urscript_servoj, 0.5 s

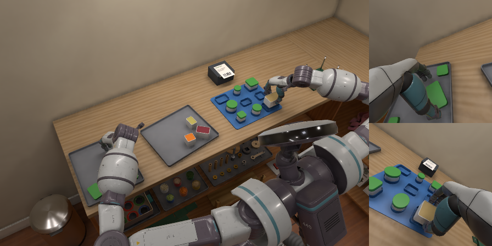R joints 141 90 -93 134 71 -75 51, 584 -392 78, -1 0 -100, 100 -7 -1, 48, tips 21 24 153, 33 92 154, 9 92 154. L joints 125 75 -81 112 60 -80 63, 746 459 52, -1 0 -100, -90 -43 1, 95, tips 21 0 154, 34 -115 154, 9 -116 155. Torso joints 273. Base. Camera -148 640 1248, 55 -35 -76, -55 -84 -1
servoj([2.4695, 1.5674, -1.6157, 2.3473, 1.2367, -1.3081, 0.8942]) # right
rq_move(153) # right
set_thumb([0.021, 0.024, 0.153]) # right
set_index([0.033, 0.092, 0.154]) # right
set_middle([0.009, 0.092, 0.154]) # right
servoj([2.1788, 1.3022, -1.4167, 1.9467, 1.0396, -1.3947, 1.1051]) # left
rq_move(52) # left
set_thumb([0.021, 0.000, 0.154]) # left
set_index([0.034, -0.115, 0.154]) # left
set_middle([0.009, -0.116, 0.155]) # left
set_torso([0.273])
set_base([0.000, 0.000, 0.0000])

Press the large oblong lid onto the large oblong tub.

servoj([2.4500, 1.5639, -1.6247, 2.3458, 1.2129, -1.2897, 0.9044]) # right
rq_move(184) # right
set_thumb([0.024, 0.059, 0.144]) # right
set_index([0.032, 0.075, 0.151]) # right
set_middle([0.008, 0.075, 0.149]) # right
servoj([2.1597, 1.3177, -1.4186, 1.9555, 1.0332, -1.3638, 1.1051]) # left
rq_move(53) # left
set_index([0.034, -0.114, 0.154]) # left
set_base([0.000, 0.000, -0.0004])
